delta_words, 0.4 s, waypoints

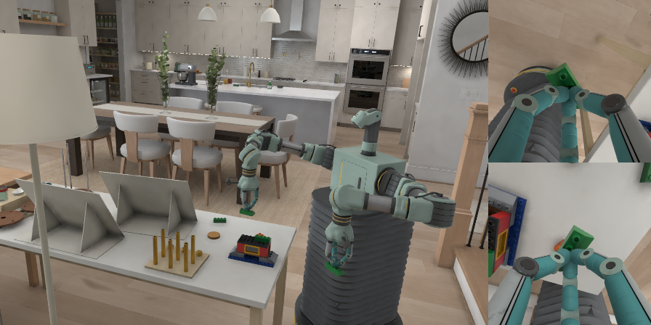R 47 680 1547, 0 100 0, 43 0 90, 0, tips 0 -7 147, 6 4 147, -6 4 147. L 345 684 1125, 0 100 0, -86 0 -50, 0, tips 0 7 147, 7 -5 146, -5 -4 147. Base. Camera 833, 1 29 96, 100 -5 0

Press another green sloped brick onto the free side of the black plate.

R right 6 up 2 near 131 ccw 8t500510495i488492492m512492492 L right 1 near 1 tipaway 0t500490495i489507493m511507493 B500500500
